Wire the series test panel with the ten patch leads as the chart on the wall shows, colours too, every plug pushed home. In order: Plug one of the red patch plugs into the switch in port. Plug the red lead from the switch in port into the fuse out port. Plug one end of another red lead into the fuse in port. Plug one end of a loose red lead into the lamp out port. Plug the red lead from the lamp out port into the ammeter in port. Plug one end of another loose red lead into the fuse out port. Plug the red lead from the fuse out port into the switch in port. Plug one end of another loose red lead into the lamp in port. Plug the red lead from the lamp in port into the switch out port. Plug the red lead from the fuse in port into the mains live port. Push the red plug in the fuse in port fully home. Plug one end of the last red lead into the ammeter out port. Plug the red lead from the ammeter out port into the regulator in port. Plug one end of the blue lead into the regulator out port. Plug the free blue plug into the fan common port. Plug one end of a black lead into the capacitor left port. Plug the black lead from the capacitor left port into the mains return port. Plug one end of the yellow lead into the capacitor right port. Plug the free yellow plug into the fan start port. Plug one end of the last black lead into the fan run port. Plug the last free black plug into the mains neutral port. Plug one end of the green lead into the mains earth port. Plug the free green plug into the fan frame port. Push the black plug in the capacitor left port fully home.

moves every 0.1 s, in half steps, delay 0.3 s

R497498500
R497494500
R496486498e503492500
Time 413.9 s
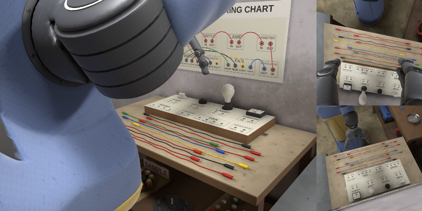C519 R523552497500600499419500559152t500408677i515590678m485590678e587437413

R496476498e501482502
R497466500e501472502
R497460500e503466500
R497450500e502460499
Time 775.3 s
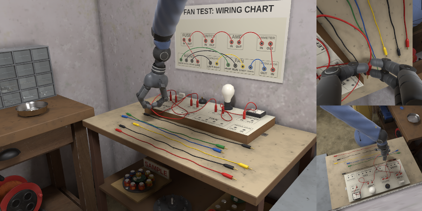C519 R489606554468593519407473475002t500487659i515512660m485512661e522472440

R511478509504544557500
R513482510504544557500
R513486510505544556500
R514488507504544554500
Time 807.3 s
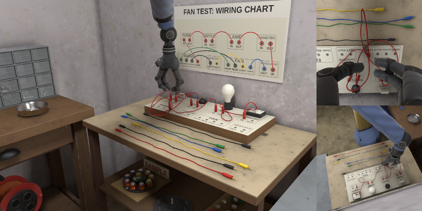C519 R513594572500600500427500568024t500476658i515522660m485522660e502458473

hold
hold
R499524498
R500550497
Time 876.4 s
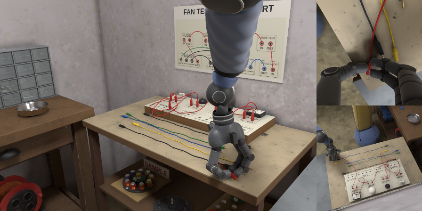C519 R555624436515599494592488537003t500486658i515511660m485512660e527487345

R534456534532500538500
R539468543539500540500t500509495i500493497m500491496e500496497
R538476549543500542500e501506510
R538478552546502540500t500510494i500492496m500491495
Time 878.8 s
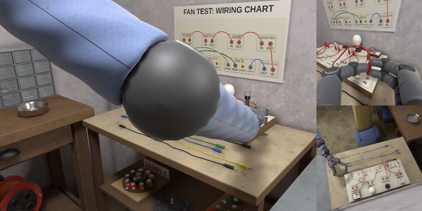C519 R582598498537519591592502461002t500487659i515510660m485512661e501534333

R497520503506510495500
R496512501
R496504501502504499500
R496500501
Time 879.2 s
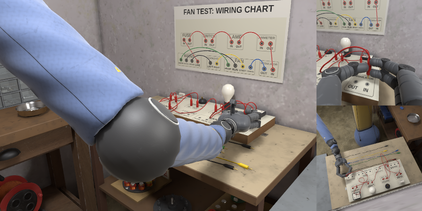C519 R583603501556509582583500444002t500487659i515510660m485512661e493547340

hold
hold
hold
R496504498497500497500
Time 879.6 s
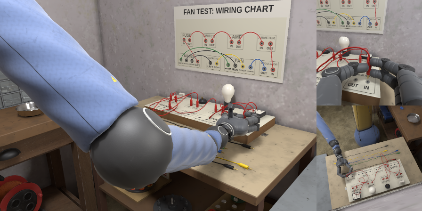C519 R582604501558507581582500442002t500487659i515510660m485512661e492549341

R494510500495500494500e505498509
R496510501495500494500e505500512
R498506501
R497508503
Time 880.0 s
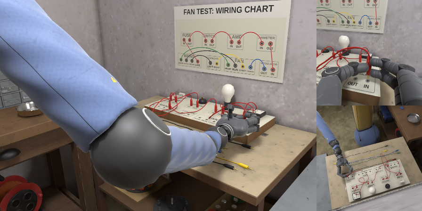C519 R582606501558508581582497442002t500487659i515510660m485512661e492549342

R500504503
R501502504
R500500503
R498500501
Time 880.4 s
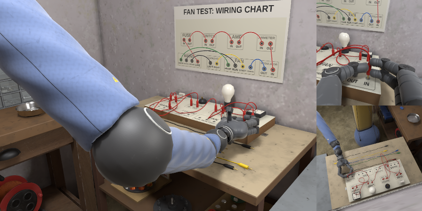C519 R582608502558508581581495442002t500487659i515510660m485512661e492550343

R497500500
R497500500
R497502500
hold
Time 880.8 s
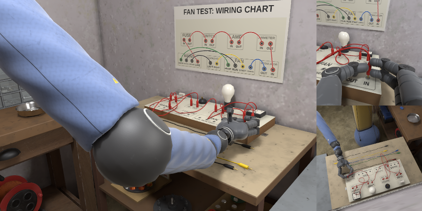C519 R583609502558508581581495442001t500487659i515510660m485512661e491550344

hold
hold
R496504498
R497508497
R497512497
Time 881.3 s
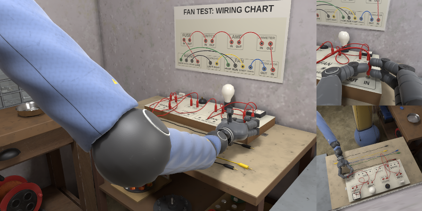C519 R583609502558508581581495442001t500487659i515510660m485512661e491551344

R496512498
R496514498
R496518498
R496520498498498501500
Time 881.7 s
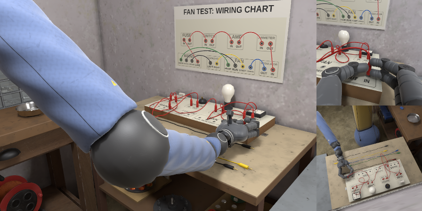C519 R583611502558507581581495442001t500487659i515510661m485512661e490552345

R497516500
R496514498498500501500
hold
R496508498
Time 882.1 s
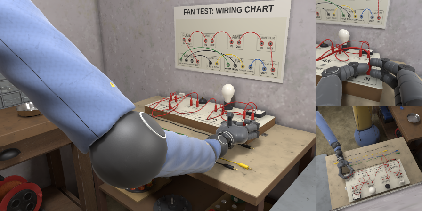C519 R583612502557507582582496443001t500487659i515510660m485512661e490552346

R496502498
R496500498
hold
hold
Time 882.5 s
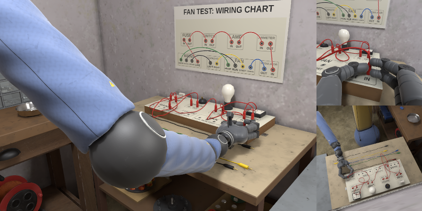C519 R583612502558508581582496443001t500487659i515510660m485512661e490552346

Rt500516489i500488492m500485491
Rt500507494i500496496m500493495
Rt500497499i500505499m500503498
Rt500493500i500508500m500506499
Rt500493500i500508500m500506499
Rm500506501
Rt500498500i500502500m500505501
